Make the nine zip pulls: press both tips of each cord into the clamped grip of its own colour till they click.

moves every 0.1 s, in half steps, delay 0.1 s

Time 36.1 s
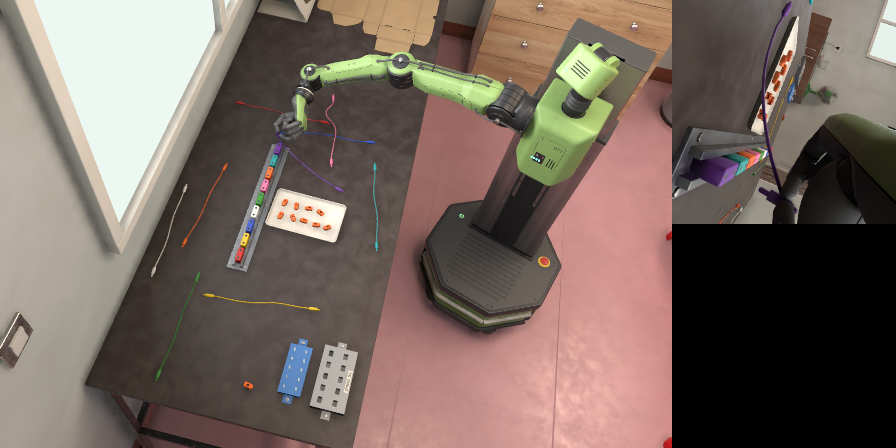C557 R483895582417531453549499413000t518537607i519556607m506546562r490544555e579859622

hold
hold
hold
hold
hold
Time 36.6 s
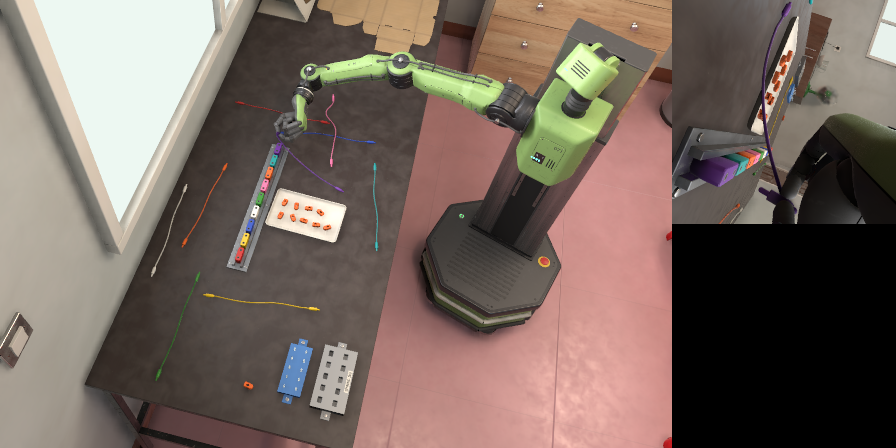C557 R483895582417531453549499413000t518537607i519556607m506546562r490544555e579859622

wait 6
R500502500
R500510498503500506500t501508496i502492494
R500518498503500510500
R500522500503502506500t501509496i502491494
R500522500
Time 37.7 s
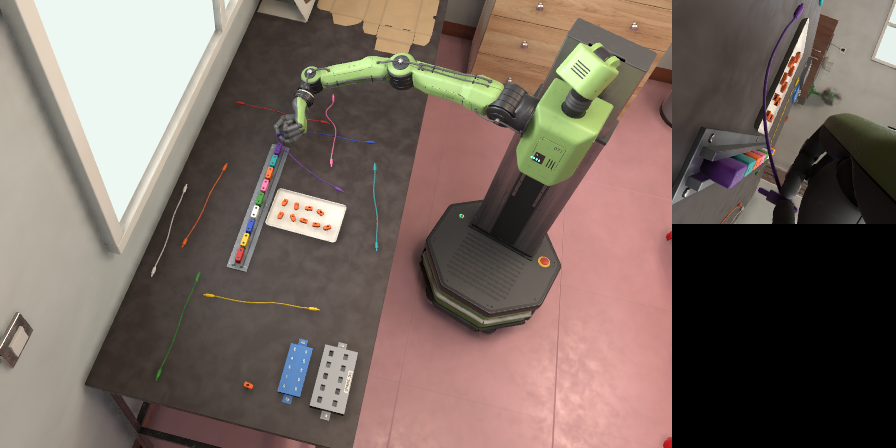C557 R483897582416528453549502413000t518537606i519556607m506546562r490544555e579860623

R502520500500504500500
R502516500
R502510500500502502500
R500512500
R500508500
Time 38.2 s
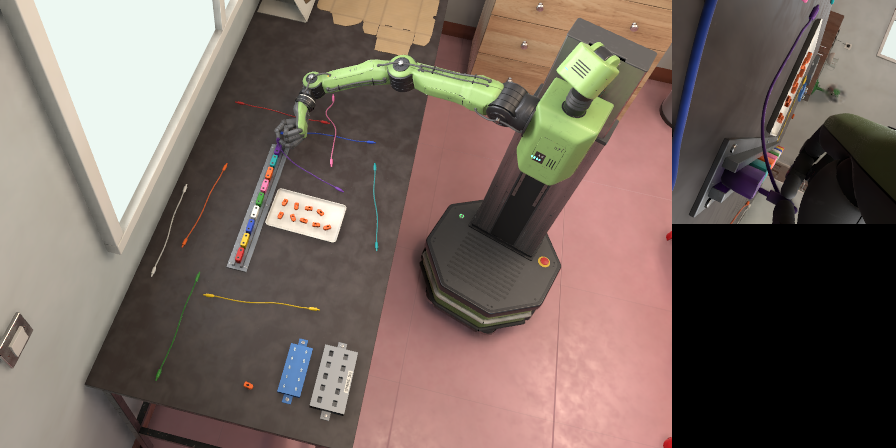C557 R483902582415527456547503412000t518538606i519556607m506546562r490544555e580863623

R502506500
Rt502511494i502489492
R502504500t502513493i502487491
Rt503515491i503485489
Rt503517490i503483488
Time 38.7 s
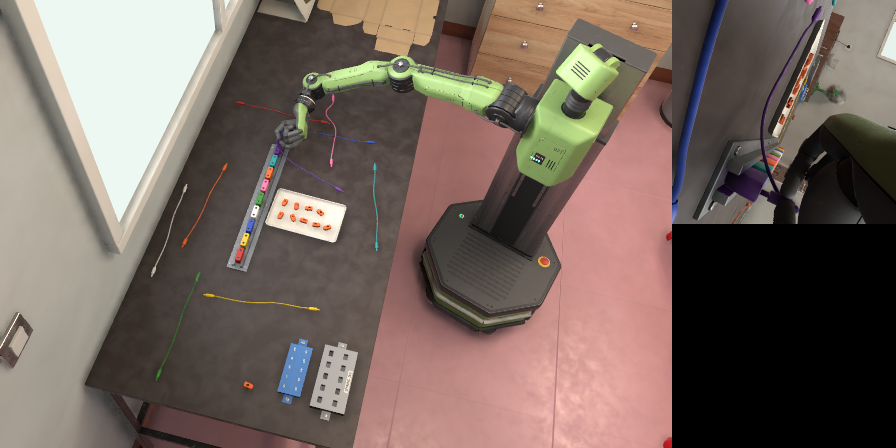C557 R484902581415527455547503412000t518538606i520556607m506546562r490544555e580864623

Rt503519488i503482486
Rt504520487
Rt504522485i505479483
R502502502t505527479i506476478
R500502504t506528478i507475477
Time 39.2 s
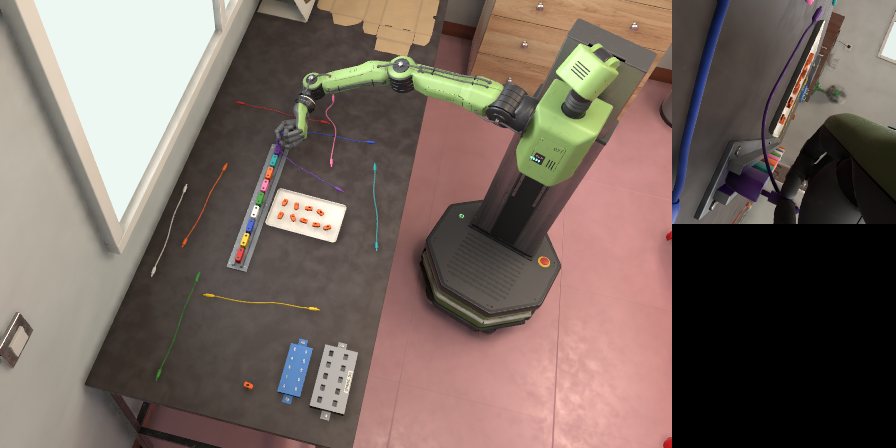C557 R483903582415527456547503412000t517538606i519556607m506546562r490544555e580864623

R500504504
R500508502500502498500t505526481i506476479
R500510502t506528478i507474476
R500512504
R498516504500502500500
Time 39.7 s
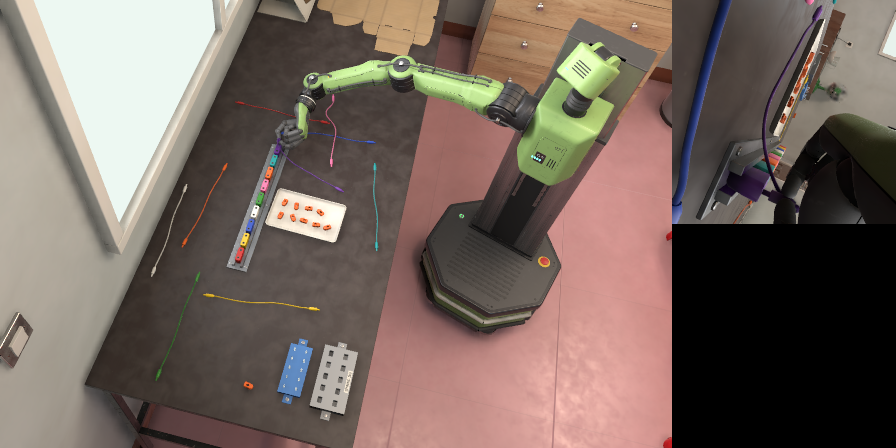C557 R484903582414528457546503411000t518539606i519556607m506546562r490544555e580864623

R498518504
hold
hold
hold
R498516502500502498500
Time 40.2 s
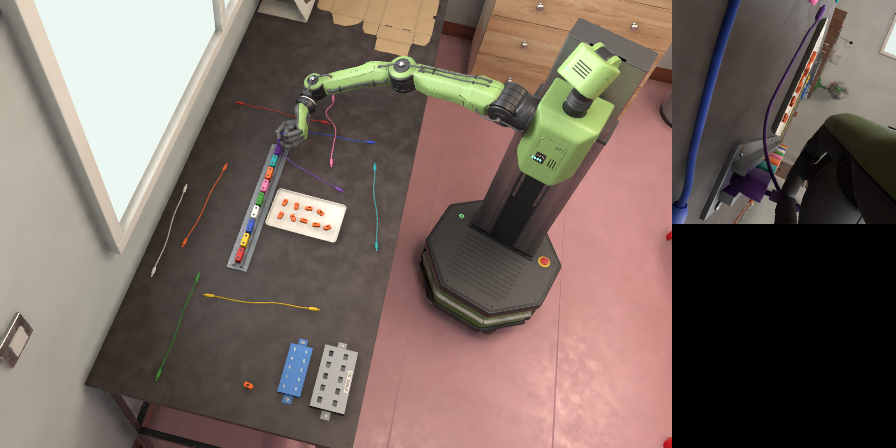C557 R484903582414527457545503411000t517540606i518557608m506546562r490544555e580864623

R496522502500504498500
R496526502500504498500
R496524504500504498500t506525480i507473475
R496518504
R498516504
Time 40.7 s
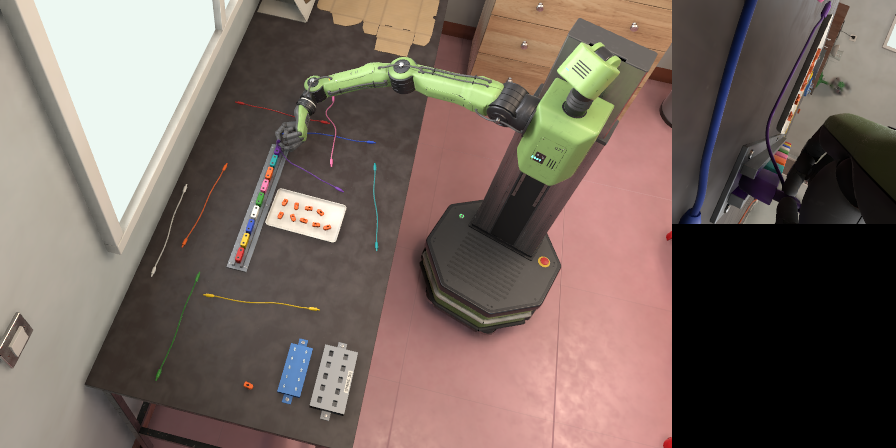C557 R483905582413528459543503410000t517541606i518558608m506546562r490544555e581865623

R498516502
R498518502
hold
R498518504t506526478i507473478
hold
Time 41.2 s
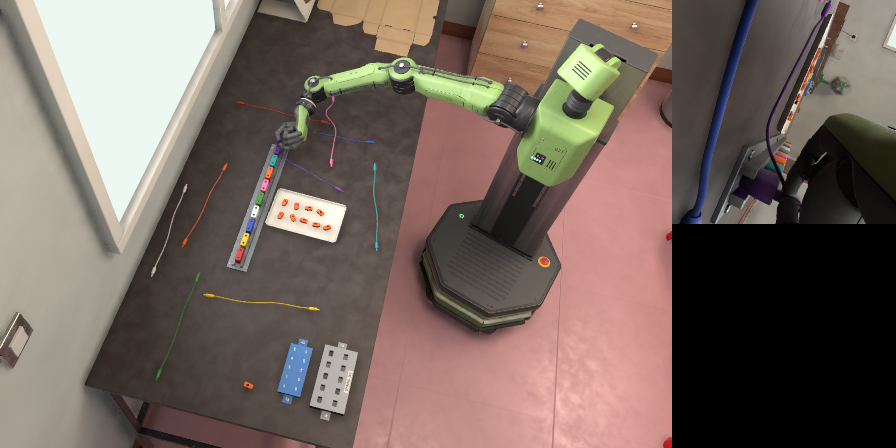C557 R483905582413528459543503410000t516541606i518558608m506546562r490544555e580866623

R498518504500502500500
hold
hold
R498510504
R498500504500498498500t506524480i506474479
R498496504t503513492i503485492
